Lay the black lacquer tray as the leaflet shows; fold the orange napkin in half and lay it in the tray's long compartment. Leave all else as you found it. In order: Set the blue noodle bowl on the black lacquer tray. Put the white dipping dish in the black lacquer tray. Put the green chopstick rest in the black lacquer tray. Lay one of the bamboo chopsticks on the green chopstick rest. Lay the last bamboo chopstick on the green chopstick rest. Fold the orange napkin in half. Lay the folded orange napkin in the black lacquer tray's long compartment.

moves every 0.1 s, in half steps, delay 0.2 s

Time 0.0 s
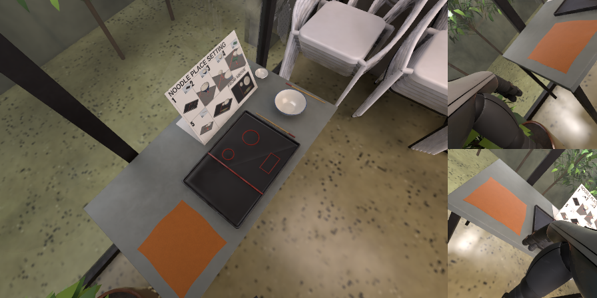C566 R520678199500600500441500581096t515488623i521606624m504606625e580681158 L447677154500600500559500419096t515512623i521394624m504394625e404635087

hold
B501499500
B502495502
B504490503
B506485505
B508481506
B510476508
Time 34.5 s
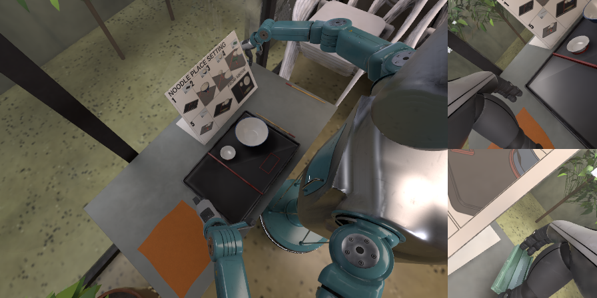C566 R511705467500600500409500542075t515503625i521593626m504594625e591636422 L479680271500600500565500424096t515512623i521394624m504394625e513616184

R550484484500490500500
R568476475498488501500
R585470464498484501500
R596468455500478500500
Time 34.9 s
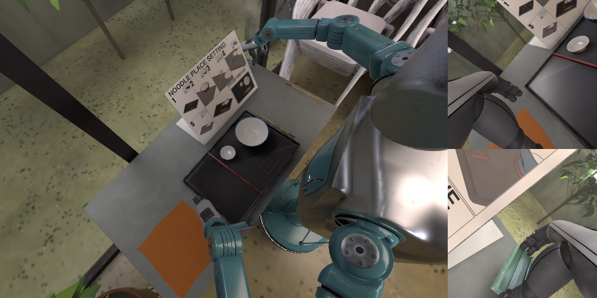C566 R516703465500600501408500538075t515503625i521593626m504594625e600635424 L479680271500600500565500424096t515512623i521394624m504394625e513616184

R600472446500476500500
R597474439497474499500
R592480430497472499500
R586484422497468499500
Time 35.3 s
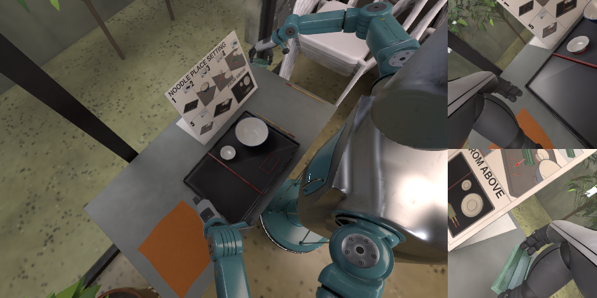C566 R536697456499600502403499525075t515503625i521593626m504594625e624626426 L479680271500600500565500424096t515512623i521394624m504394625e513616184

R579490412497466499500t501510500i499494500
R571496405498466501500
R561504398498466501500
R550510395499464498500e531476482
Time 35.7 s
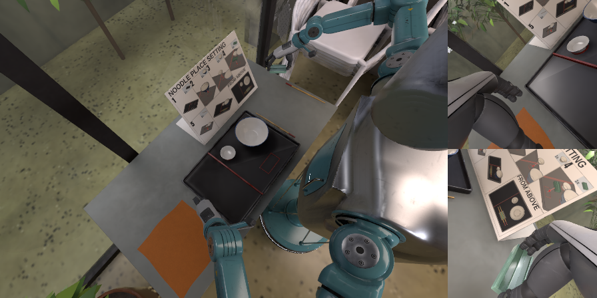C566 R555693440500600501400500502075t515503624i521593626m504594625e641614422 L479680271500600500565500424096t515512623i521394624m504394625e513616184

R539514389499464498500
R529514387497464499500
R518516384497466499500
R504514382498468501500
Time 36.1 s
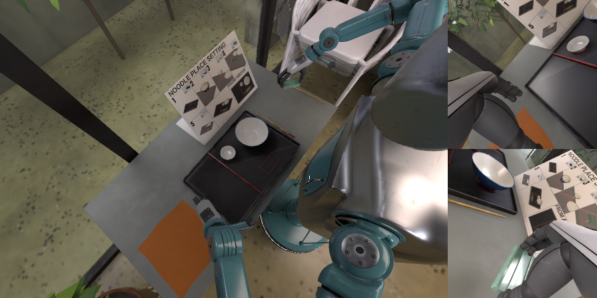C566 R566695417499600501403500477075t516503624i520594626m504594625e649608418 L479680271500600500565500424096t515512623i521394624m504394625e513617184

R491514382498470501500
R481514385499472498500
R471512387500474500500
R461512390500476500500
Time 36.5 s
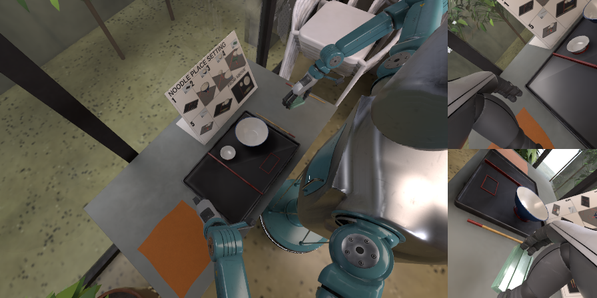C566 R568698392499600500411499454075t516503624i520594626m504594625e647610420 L479680271500600500565500424096t515512623i521394624m504394625e513617184

R454512393500480500500
R447510397498482501500e403590508
R440508398498482501500
R438508401500484500500
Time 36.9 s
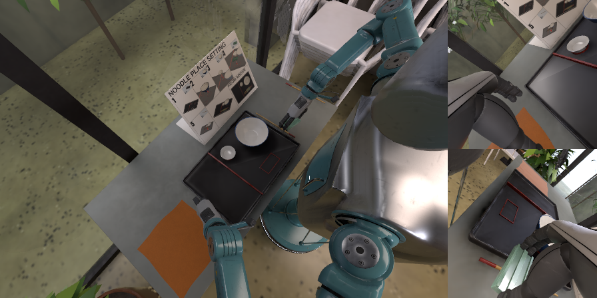C566 R561701368500600501421500439075t516503624i520594626m504594625e633627424 L479680271500600500565500424096t515512623i521394624m504394625e513617184

R438510401500484500500
R440508402499484503500
R448506412499486503500
R456506426500488500500
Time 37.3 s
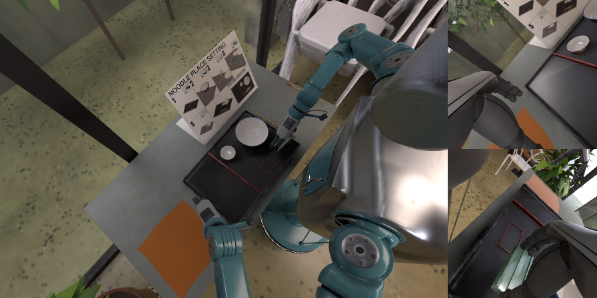C566 R548703346500600500429500430075t516503624i520594626m504594625e609646421 L479680271500600500565500424096t515512623i521394624m504394625e513616184

R467504447500492500500
R479502466498494501500
R489502483
hold
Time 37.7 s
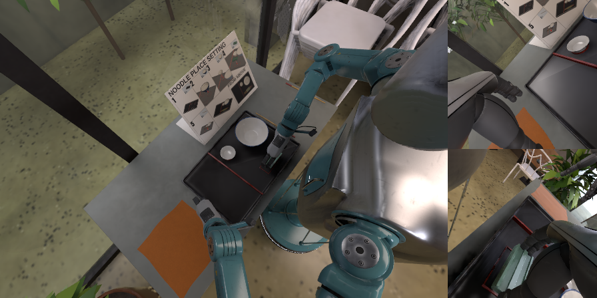C566 R538705330500600500435500424075t516503624i520594626m504594625e591656411 L479680271500600500565500424096t515512623i521394624m504394625e513616184

hold
hold
R503508501505500506500
R503518501510500511500
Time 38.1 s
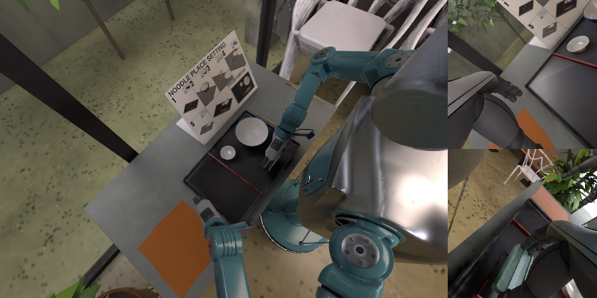C566 R537705328499600499437499423075t516503624i520594626m504594625e589657410 L479680271500600500565500424096t515512623i521394624m504394625e513616184

R504524498511498513500
R504524498511498513500t499510501i500493501
R502520499508500507500e502508495
R502516499
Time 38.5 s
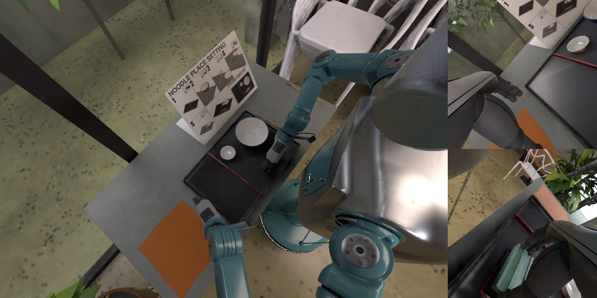C566 R537709328492599506437499422075t516503624i520594626m504594625e591659408 L479680271500600500565500424096t515512623i521394624m504394625e513616184

R500510500499500498500
R504506498495500494500
R501504502490500489500
R497506504488500486500
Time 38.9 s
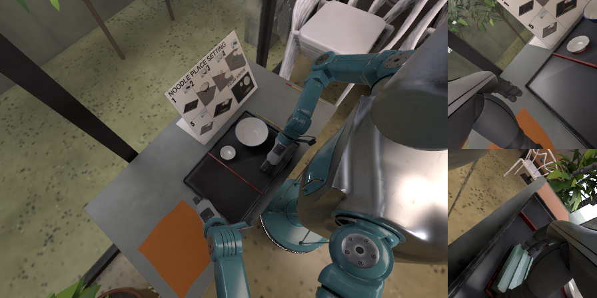C566 R537712328490599507437500422075t515503625i520593626m504594625e591661407 L479680271500600500565500424096t515512623i521394624m504394625e513616184

R497506504492500488500
Rt501508500i500495501m501498500
Rt500503500i500498500m500499500
R500502500501500497500t500499500i500501500m500501500
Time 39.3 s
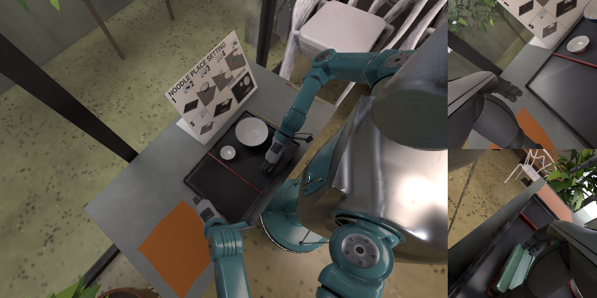C566 R537712328498600500437499422076t515503625i520593626m504594625e590659409 L479680271500600500565500424096t515512623i521394624m504394625e513616184

Rt500499500i500501500
Rt500498500i500502500m500502500
Rt500498500i500502500m500503500
Rt500497500i500503500m500504500
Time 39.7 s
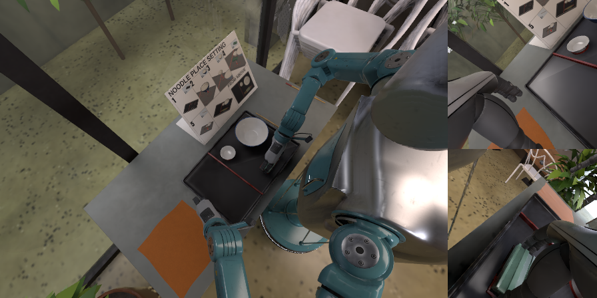C566 R537712328499600501437500422080t515500625i520596626m504596625e590659409 L479680271500600500565500424096t515512623i521394624m504394625e513616184

Rt500496500
Rt500496500
hold
R500498500t500498500i500501500
R500486500
R501470502
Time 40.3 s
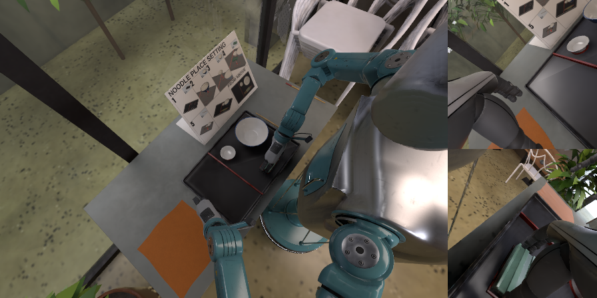C566 R537712328499600501437500422088t515495625i521598626m504599625e590659409 L479680271500600500565500424096t515512623i521394624m504394625e513616184

R500452500
R500440500
R500446500
R500460500
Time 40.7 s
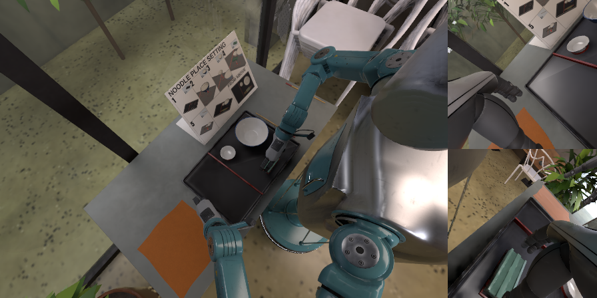C566 R537705328499600501437500422090t515494625i521599626m504599625e589657410 L479680271500600500565500424096t515512623i521394624m504394625e513616184

R500480500
hold
hold
hold
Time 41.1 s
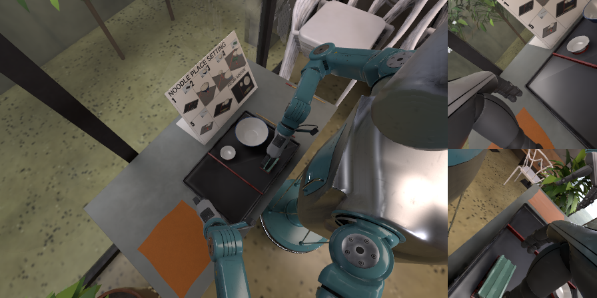C566 R537697328499600501437500422090t515494625i521599626m504599625e586654411 L479680271500600500565500424096t515512623i521394624m504394625e513616184

R500510500
R499522498
R499536498499500498500
R499546498
R499546498
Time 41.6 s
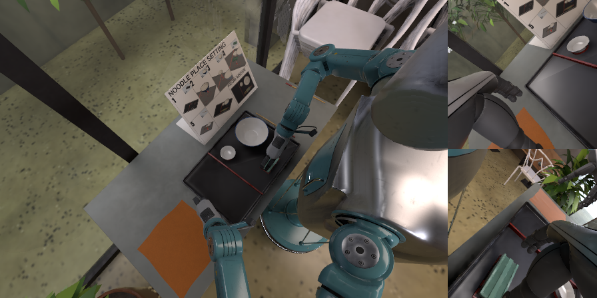C566 R537701328499600501437500422090t515494625i521599626m504599625e587655411 L479680271500600500565500424096t515512623i521394624m504394625e513616184

R500540500
R498532501
R501526502
R504514504
